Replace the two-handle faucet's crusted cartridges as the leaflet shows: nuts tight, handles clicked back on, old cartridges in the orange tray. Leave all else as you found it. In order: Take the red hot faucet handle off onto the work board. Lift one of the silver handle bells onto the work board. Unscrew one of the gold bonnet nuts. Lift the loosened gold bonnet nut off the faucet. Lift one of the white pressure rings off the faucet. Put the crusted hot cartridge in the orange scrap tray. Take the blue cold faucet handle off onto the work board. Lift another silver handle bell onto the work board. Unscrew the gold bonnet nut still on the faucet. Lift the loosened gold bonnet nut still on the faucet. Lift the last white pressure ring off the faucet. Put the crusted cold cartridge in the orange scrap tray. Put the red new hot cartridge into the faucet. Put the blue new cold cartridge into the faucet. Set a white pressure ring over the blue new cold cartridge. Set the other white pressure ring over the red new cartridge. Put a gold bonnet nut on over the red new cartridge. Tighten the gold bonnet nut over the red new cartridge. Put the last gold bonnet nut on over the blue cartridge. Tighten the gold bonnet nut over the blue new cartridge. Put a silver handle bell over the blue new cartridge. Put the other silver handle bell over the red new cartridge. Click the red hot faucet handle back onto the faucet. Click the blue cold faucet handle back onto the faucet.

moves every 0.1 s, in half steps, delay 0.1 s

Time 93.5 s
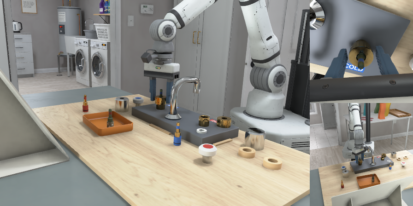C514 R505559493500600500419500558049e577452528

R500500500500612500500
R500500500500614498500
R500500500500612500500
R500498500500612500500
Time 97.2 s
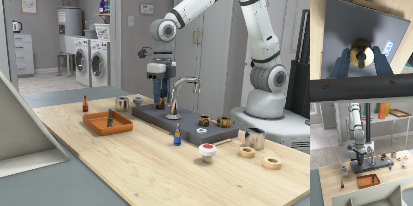C514 R505559493500600500546500589039e577453528

R498500501498386500500
R498500501498386500500
R496500499498386500500
R496500499498386500500
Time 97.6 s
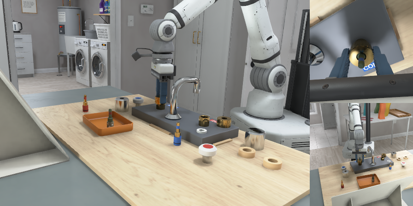C514 R505559493500600501475499597039e577453528

R498500500496386499500
R498500500496386499500
R499500498496386499500
R499498498498394500500
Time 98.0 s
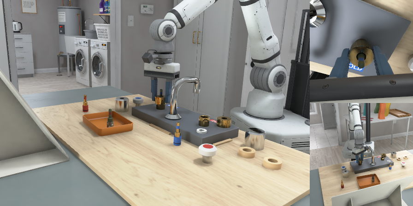C514 R505559493500600501411499547039e577452528

R498496500498434500500
R500494500500476500500
hold
R500498498
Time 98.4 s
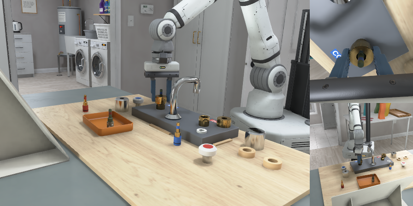C514 R505559493500600500401500487039e577452528

hold
hold
R500480500500514500500
R500460500500530500500
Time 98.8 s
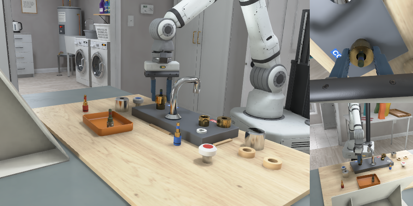C514 R505559493500600500401500487039e577452528

R500448500500536500500
R500448500500536500500
R501450504500536500500
R504458511500536500500
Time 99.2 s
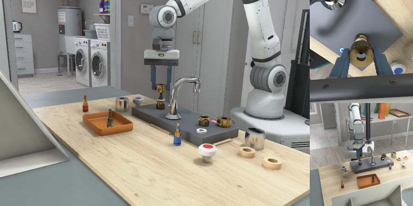C514 R505548493500600500401500515039e581451530

R507474522500534500500
R511494533500534500500
R512518544500536500500
R513538550500536500500
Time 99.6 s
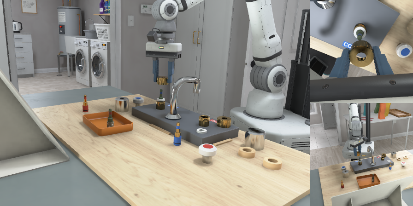C514 R506544499500600500408500540039e585449533

R511558542500536500500
R508568529502534500500
R505566515502534499500
R502556509500536500500
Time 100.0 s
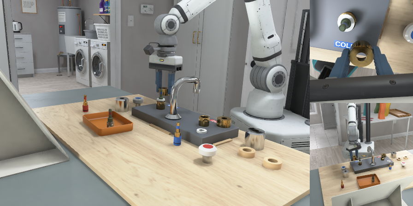C514 R508557507500600500422500562039e584449534

R501538502500536500500
R502524500500532500500
R500510500500520500500
hold
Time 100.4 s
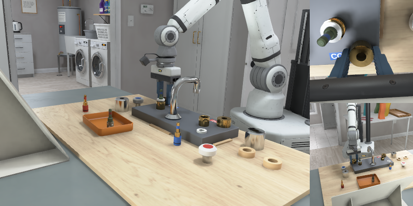C514 R509564507500600500439500580039e580451533

R500500500
hold
R500502500500500500517
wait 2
R500500500
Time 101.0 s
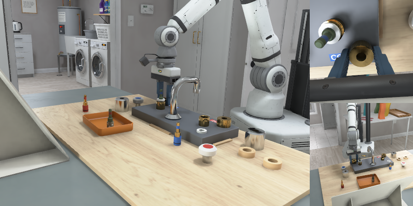C514 R509564507500600500441500580046e580451533

hold
hold
R500494500
R499470498
R497442493500500500487
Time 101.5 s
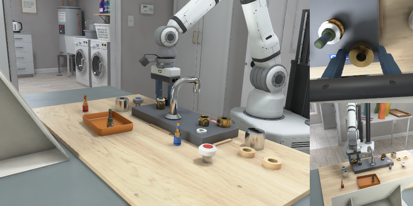C514 R509564507500600500441500580056e580451533

R496420481
R492418465
R487440452
R486472447
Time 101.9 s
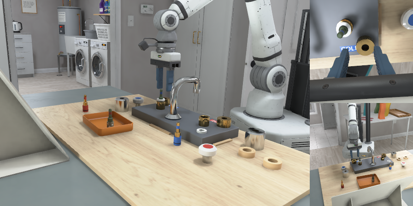C514 R507549503500600500441500580043e585449534

R488516454
R491548469
R495560485
R499552496
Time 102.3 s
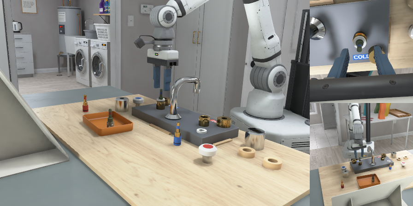C514 R505551494500600500441500580043e581451530

R500530500
R500512500
hold
R502498500500500502460
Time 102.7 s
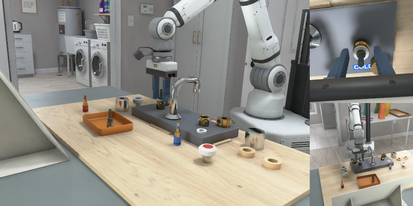C514 R505558493500600500441500580043e577452528

R500498500500500500460
R500498500500500500460
hold
R500500500500500500466
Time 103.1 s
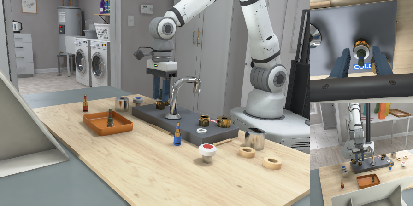C514 R505558493500600500441500580034e578452528

hold
hold
hold
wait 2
R500474500
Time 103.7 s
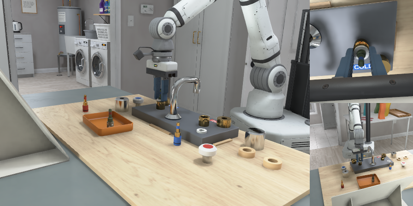C514 R505558493500600500441500580026e578452528

R500446500
R500432502
R494436501
R479460501
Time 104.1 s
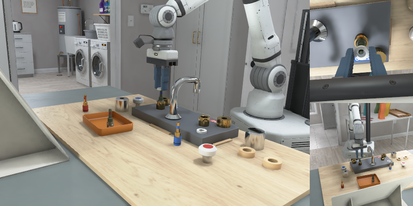C514 R504547493500600500441500580026e581451530

R465490500
R449532500
R442564501
R452584501
